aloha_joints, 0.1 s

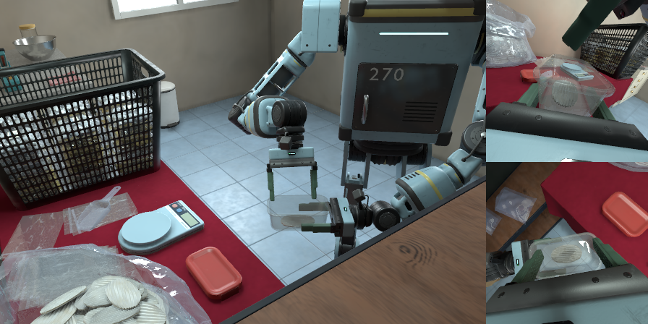R joints 23 42 -18 126 -142 90 24, 429 -281 189, 46 11 -88, 22 -98 -1, 95. L joints 59 -7 -103 48 -143 -32 20, 412 -251 109, 17 -99 0, -99 -17 0, 76. Torso joints 506. Camera 1280 -194 782, -84 -21 -50, -22 98 -5
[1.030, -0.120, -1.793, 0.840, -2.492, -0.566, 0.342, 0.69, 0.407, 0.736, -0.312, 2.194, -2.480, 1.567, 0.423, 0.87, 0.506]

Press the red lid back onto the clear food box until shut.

[1.030, -0.119, -1.793, 0.841, -2.492, -0.566, 0.341, 0.60, 0.405, 0.797, -0.224, 2.077, -2.331, 1.443, 0.211, 0.87, 0.506]
